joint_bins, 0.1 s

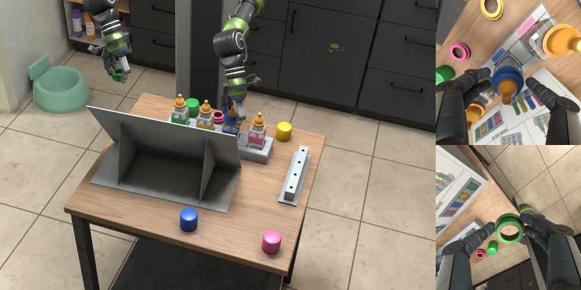R joints 7 -1 100 32 -74 126, 504 -219 202, 0 0 -100, -71 -70 0, 39, tips 0 -28 145, 12 26 146, -12 31 146. L joints -13 9 75 -29 -56 -128, 566 147 125, -1 -2 -100, 89 46 -2, 57, tips 0 37 145, 12 -36 146, -12 -37 146. Torso joints 844. Base. Camera 1981 179 1299, -74 -4 -68, -9 99 4

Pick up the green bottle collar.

128 128 128 128 128 128 50 128 128 128 128 128 128 128 128 128 126 137 116 122 102 167 116 128 128 128 128 128 128 128 128 128 128 128 128 128
